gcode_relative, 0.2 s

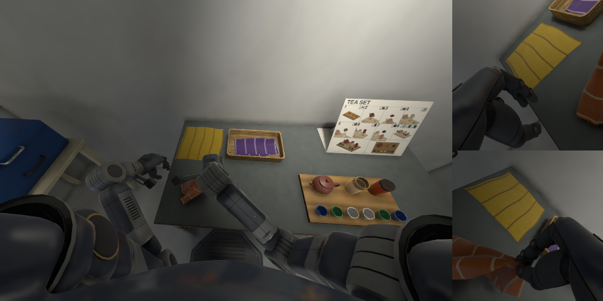R 367 82 181, 3 1 -100, 98 19 3, 0, tips 17 36 125, 23 49 125, 8 50 126, -10 43 56, -22 42 51. L 370 287 161, 4 -2 -100, -96 27 -5, 30, tips 14 -24 125, 26 -68 128, 7 -70 126, -10 -40 64, -21 -39 58. Base. Head 3 56. Camera 102 4 740, 56 3 -83, 5 -100 0

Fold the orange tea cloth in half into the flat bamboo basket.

T1 G91 G1 X4.6 Y0.4 Z23.6 A0.0 B-1.7 C0.4 S0.0
T2 G91 G1 X9.4 Y0.9 Z4.3 A-1.3 B-3.0 C-5.4 S45.1
T2 M100 (index) -1.0 -0.6 0.1
T2 M100 (middle) -0.1 -1.0 0.1
T2 M100 (ring) 0.2 0.1 1.7
T2 M100 (little) -0.5 -0.3 0.9
